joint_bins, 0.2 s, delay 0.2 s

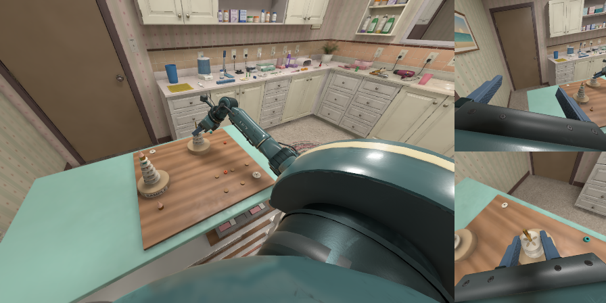R joints 39 40 -10 77 -117 71 -30, 632 -371 980, 64 35 -68, 48 -88 0, 39. L joints -3 58 69 136 -84 72 -14, 338 367 1315, 93 -35 -7, -35 -86 -38, 110. Torso joints 424. Base. Head -43 40. Camera 91 -58 1362, 56 -52 -64, -68 -73 0

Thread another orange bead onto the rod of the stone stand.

128 128 128 128 128 128 128 120 128 128 128 128 128 128 128 255 128 128 128 128 128 128
